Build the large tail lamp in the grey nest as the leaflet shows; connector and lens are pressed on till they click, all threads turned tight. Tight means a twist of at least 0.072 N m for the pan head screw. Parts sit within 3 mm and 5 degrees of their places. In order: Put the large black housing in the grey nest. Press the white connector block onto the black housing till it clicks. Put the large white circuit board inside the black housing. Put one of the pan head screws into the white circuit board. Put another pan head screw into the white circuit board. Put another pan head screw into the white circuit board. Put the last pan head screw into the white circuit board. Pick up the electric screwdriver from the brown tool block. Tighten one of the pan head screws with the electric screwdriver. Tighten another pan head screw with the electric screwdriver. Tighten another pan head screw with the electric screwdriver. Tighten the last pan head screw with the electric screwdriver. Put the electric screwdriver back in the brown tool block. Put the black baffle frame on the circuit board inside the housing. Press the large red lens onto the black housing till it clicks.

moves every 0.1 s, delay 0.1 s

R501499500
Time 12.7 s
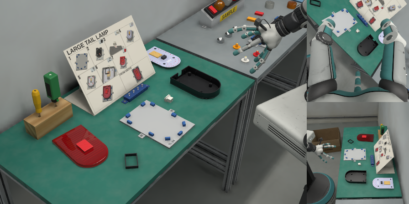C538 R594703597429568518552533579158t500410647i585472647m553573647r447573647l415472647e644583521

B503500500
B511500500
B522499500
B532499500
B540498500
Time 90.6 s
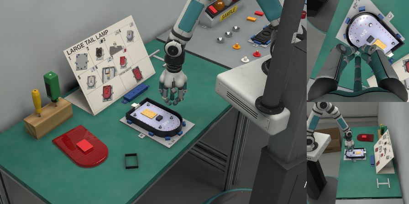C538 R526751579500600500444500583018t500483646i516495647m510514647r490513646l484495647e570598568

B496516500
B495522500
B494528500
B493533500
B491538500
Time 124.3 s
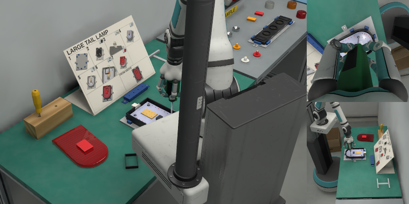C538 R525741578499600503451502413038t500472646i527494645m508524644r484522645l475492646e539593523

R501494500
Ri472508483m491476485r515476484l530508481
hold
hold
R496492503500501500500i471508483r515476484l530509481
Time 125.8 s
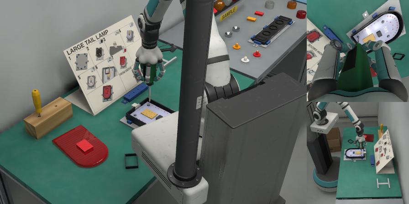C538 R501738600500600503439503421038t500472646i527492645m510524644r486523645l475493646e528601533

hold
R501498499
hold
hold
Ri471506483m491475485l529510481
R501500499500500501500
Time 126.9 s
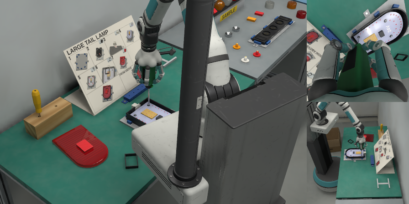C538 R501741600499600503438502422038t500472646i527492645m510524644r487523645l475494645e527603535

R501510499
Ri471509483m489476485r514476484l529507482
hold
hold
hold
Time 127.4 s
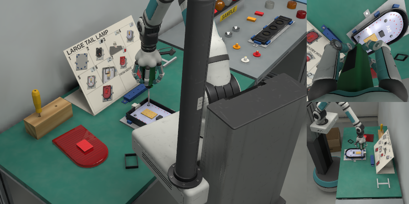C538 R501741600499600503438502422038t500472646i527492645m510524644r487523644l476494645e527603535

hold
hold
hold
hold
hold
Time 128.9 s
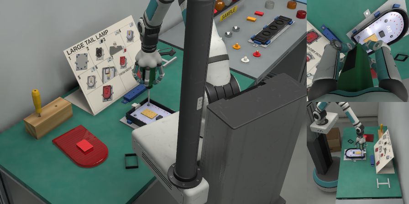C538 R501742600499600503438502421038t500472646i527492645m510524644r487523645l476494645e527603535

hold
hold
hold
hold
hold
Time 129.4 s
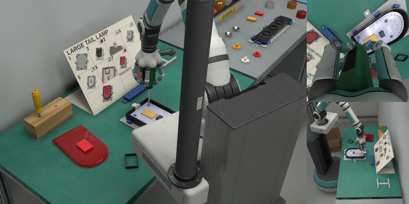C538 R501742600499600503438502421038t500472646i527492645m510524644r487523645l476494645e527603536

hold
hold
hold
hold
hold
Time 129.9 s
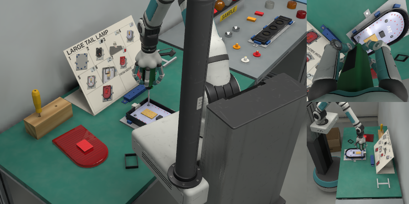C538 R501742600499600503438502421038t500472646i527492645m510524644r487524645l476494645e527604536

hold
hold
hold
hold
Ri471511482m486477484r511474484l529504482
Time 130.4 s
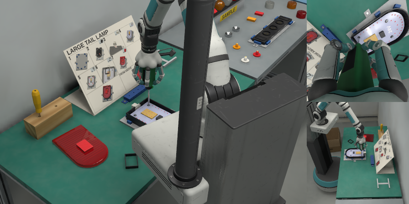C538 R501742600499600503439502421038t500472646i527491645m512523644r489525644l476495645e527604536

Ri471513482m484478484r509473485l529502483
Ri471515482r506472485l529501483
hold
Ri472516482m482479483l529500483
hold
Ri472516482r505471485l529499483
hold
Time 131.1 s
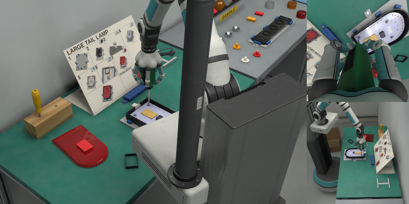C538 R501742600499600503440502420038t500472646i527490646m514522644r491525644l476496645e527603536

Ri472517481m481480484l529498483
hold
R502502499i472518481r504470485l530497483
R502500499500502500500
R502499498500497500500
R502498498500490500500
R502498498500486500500t501523488i472518481m482480484r505470484l530498482
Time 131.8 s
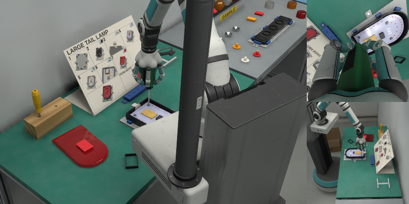C538 R501742600499600503445502416038t500472646i528491646m511523644r488524644l476494645e527603535

R502498499500485501500
R501498499500488501500i472515482m487479485r509473484l531502481
R500498499500493501500t501524488i473513483m490479487r512474484l531505481
R500497499500497501500i474510483m493478487l531506481
R501495499i474509484r514475484l531507481
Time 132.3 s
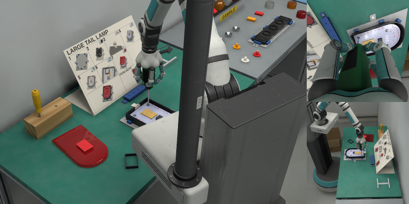C538 R501742600498600503465502406038t500472646i526496645m505524643r483521645l475490646e528603535

R501494499500500500500
R501494500i473508484m494477488r515476484l531508481
R501494500
R501494500t500524487i473507483m494477487l530509480
hold
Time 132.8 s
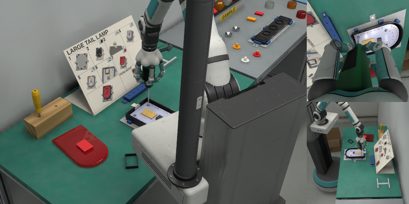C538 R501740600498600503465502406038t500472646i527495645m506524644r484522645l475491646e528602534

Ri472506483r515476483l531509480
Rm494476486l531509480
hold
R501497499i472505483m495476486r515476483l531510480
R499490499
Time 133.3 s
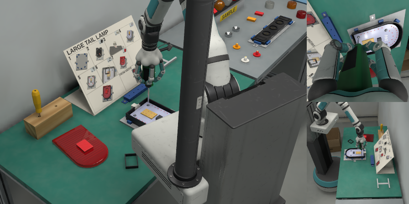C538 R501740600498600503465502406038t500472646i526495645m507524644r484522645l475492646e528602534

R496482498
R484475496500501500500
R470472494500503500500
R458470493500504500500i471505483m495476487r515476484l530510480
R451469491500504500500
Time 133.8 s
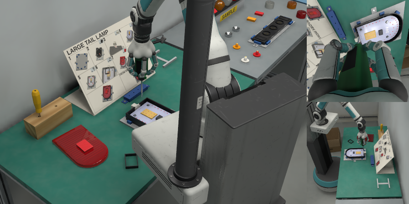C538 R489727598498600503462502408038t500472646i527494645m508524644r485523645l475492646e526598527

R446473490500504500500
R443480489500504501500
R442489489500504501500
R441495489500504500500
R441498489500505500500i471504483m495475487
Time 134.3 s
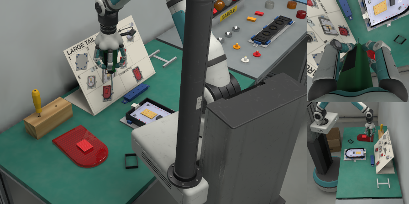C538 R461719593499600504455503411038t500472646i527493645m508524644r486523645l475493646e517599524

R441499490500505501500
R441501489500504501500
R441504489500504501500
R442509490500505501500
R445514490500505501500
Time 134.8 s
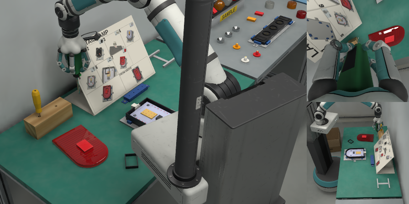C538 R427721587500600504448503415037t500472646i527492645m509523644r487523645l475493646e500611525

R454514491500503501500
R464512493501502501500
R479510496501502501500
R492508498
R499504500
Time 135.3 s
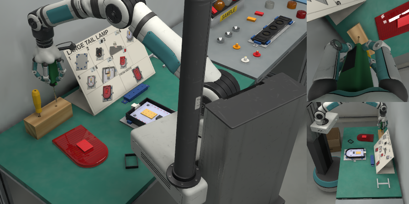C538 R407729583500600504443503418037t500472646i527492645m509523644r487523645l475493646e486627526

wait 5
R502497500
hold
hold
hold
R501500499499504500500
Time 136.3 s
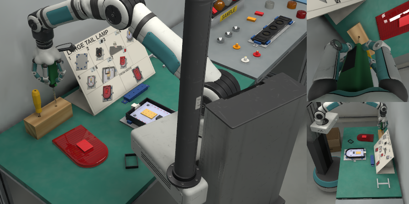C538 R407729584499600504443503418037t500472646i527492645m509523644r487523645l475493646e485628527

R501504499499508501500
R501513500500507501500
R502520500500504501500
R501524500
R502525500
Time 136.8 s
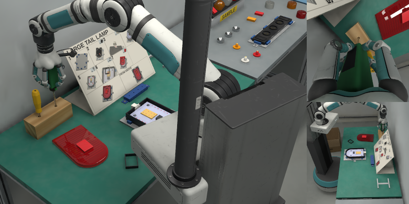C538 R406737584499600503436502424037t500472646i527492645m509523644r487523645l475493646e483633528

R501523499
R502519499
R501512500
R502506500
R502501499
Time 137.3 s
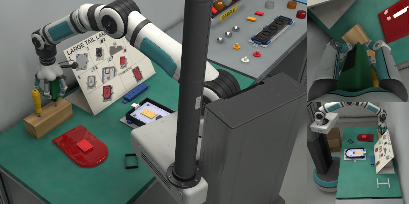C538 R406748584499600503436502423037t500472646i527492645m509523644r487523645l475493646e482637529

R502499499
hold
Ri470505483m495476487r512475484
R501500500t500519490i477504488m493484491r510481488l523507486
Rt500507498i492501497m499493498r503493497l509502497
Rt500499500i500500501m500500501r500500501l499500500
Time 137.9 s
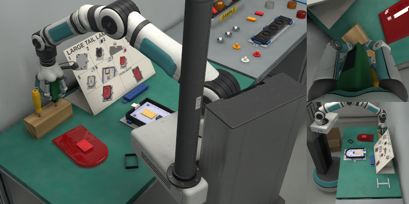C538 R406748584498600503436502423038t500471646i527492645m510523644r487523645l475493645e482638530

R502500499i501500500m501500500r499500500
Rr499500500
Rt500500499i500500499m501500499r499500499l500500499
Rt500498499i502499499m502502499r498502499l498499499
Rt500493500i506497500m507506501r494505500l492497500
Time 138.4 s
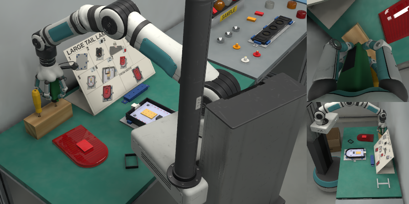C538 R406748584498600503436502423042t500469646i529491646m510525645r486525645l473493646e482638530

Rt500488500i512495500m513510501r489510501l487494500
Rt500492500i509497501m511507502r491507501l490495501
Rt500496500i505498501r495504501l494497501
Rm503501501
hold
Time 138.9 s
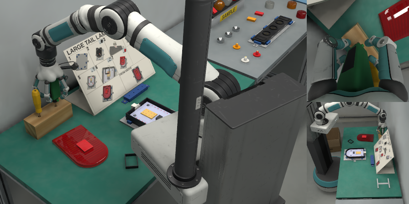C538 R406748584498600503436502423065t500459646i539487646m522533646r476533646l462488646e482638530

hold
Rm501500500
hold
hold
hold
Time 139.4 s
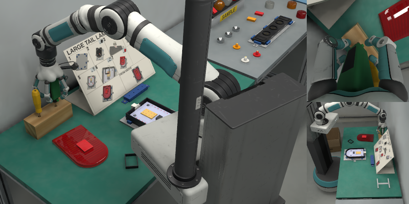C538 R406748584498600503436502423066t500459646i539487647m524533646r476533646l461487647e482638530

hold
hold
hold
hold
hold
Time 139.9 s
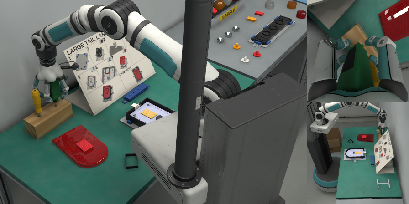C538 R406748584498600503436502423066t500459646i539487647m524533646r476533646l461487647e482638530

hold
hold
hold
R502490500
R502478500
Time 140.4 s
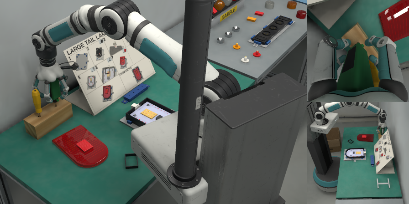C538 R406748584498600503436502423066t500459646i539487647m524533646r476533646l461487647e482638530

R501466500
R501460499
R501456499
R501456500
R502457500
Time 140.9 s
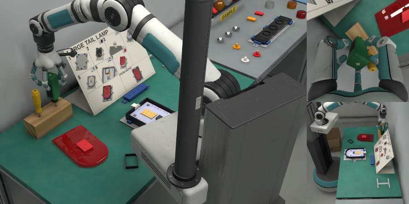C538 R406731584498600504436502423066t500459646i539487647m524533646r476533646l461487647e485629527

R502459500
R502466500
R501475499
R501487499
hold
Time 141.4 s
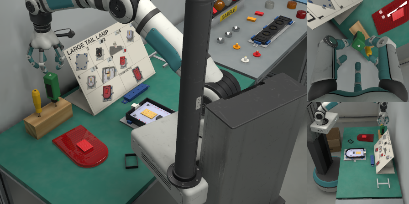C538 R406712584498600503436502423066t500459646i539487647m524533646r476533646l461487647e488622525

R502499500
hold
B499499500
B493494500
B482485500
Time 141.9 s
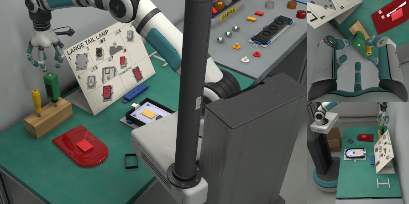C538 R407712583499600503436502423066t500459646i539487647m524533646r476533646l461487647e490622524

R504497499500500500500 B470476500
B462469500
B458466500
B459467500
B465472499
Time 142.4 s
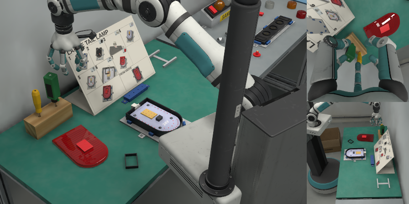C538 R430711576499600503436502423066t500459646i539487647m524533646r476533646l461487647e509621518

B475479499
B487489500
hold
hold
hold
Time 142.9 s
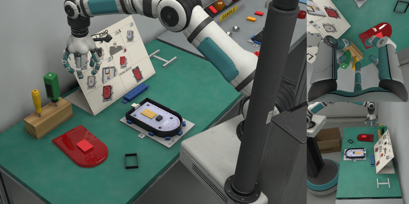C538 R441711573499600503436502423066t500459646i539487647m524533646r476533646l461487647e522623514

hold
hold
hold
hold
hold
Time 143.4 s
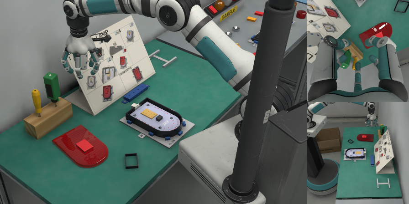C538 R441711573499600503436502423066t500459646i539487647m524533646r476533646l461487647e522622514

R506497495502503503500t500502500i498501500m499499500r501499500l502501500
R512495490504506507500t500503499i495502499m497496499r502497499l505502499
R517492486506509511500t500510497i485505495m491487495r509488496l515505495
R520492483507511514500t500500501i499500500m500499500r500499500l501500500
R522492480507513515500t500498501i503499501l497499501
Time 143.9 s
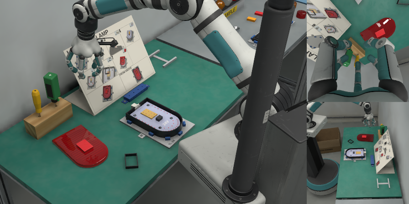C538 R445709569487599511428498431052t500465645i531490645m519526644r480527644l469490645e529611509

R528491475505516515500t500496502
R533491470502518516500r498503501
R536497467499520515500
R537508466496522511500
R535524468493520506500
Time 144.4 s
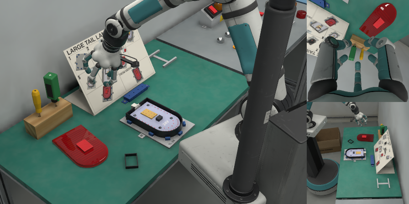C538 R460706554466591524412479458062t500461647i537488646m523531646r477531646l464488646e550592494

R530540472491517502500
R526549476490515499500
R523553479490514497500
R521554482490513494500
R519556483490511492500
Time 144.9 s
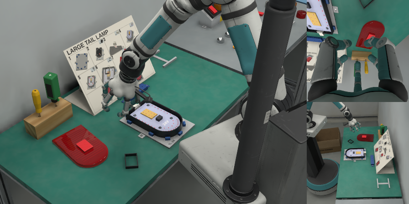C538 R476734539475595517403475494062t500461647i537488647m523531646r477531646l463488647e545594495

R516556484490510491500
R515556486491510490500
R515554487491510490500
R514551487492509491500
R512540490494507492500
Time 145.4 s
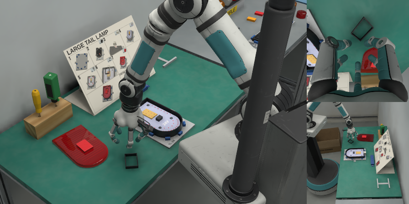C538 R483762532493600505401492513062t500461647i537488647m523531646r477531646l463488647e530607503

R508527493497505495500
R505514496498502497500
R503504498
R502500500500500500500
hold
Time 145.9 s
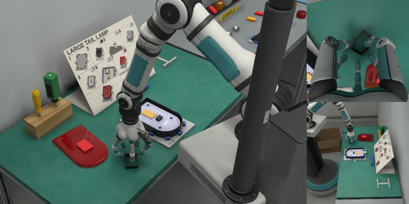C538 R486773529500600500402500519062t500461647i537488647m523531646r477531646l463488647e522617508

hold
R501503499
R500510499
R500513499
R501512500
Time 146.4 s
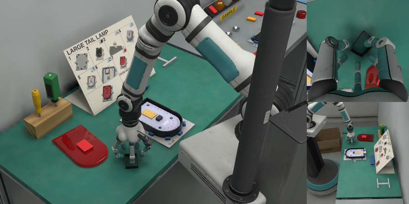C538 R486776529500600500402500520062t500461647i537488647m523531646r477531646l463488647e521619508

R501508500
hold
hold
Rt500503500i498501500m499499500r501499500l502500500
Rt500506500i495502500m497496500r503496500l505502500
Rt500509500i492503500m495494500r505493500l508503500
